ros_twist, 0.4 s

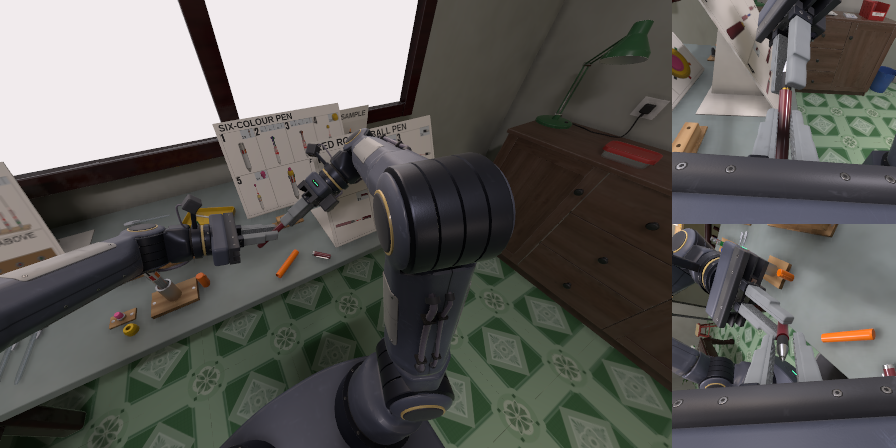R 415 -123 171, 5 82 -58, 48 -53 -70, 19. L 419 -77 149, -6 -96 -26, -100 7 0, 12. Base. Camera 43 -39 527, 62 -34 -71, -48 -88 0

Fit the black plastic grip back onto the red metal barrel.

right_twist: {linear: {x: 0.001, y: -0.002, z: 0.005}, angular: {x: -0.13, y: -1.83, z: 1.27}}
right_gripper: {position: 0.019}
left_twist: {linear: {x: 0.000, y: 0.000, z: 0.000}, angular: {x: 0.00, y: 0.00, z: 0.00}}
left_gripper: {position: 0.000}
cmd_vel: {linear: {x: 0.000, y: 0.000}, angular: {z: 0.000}}
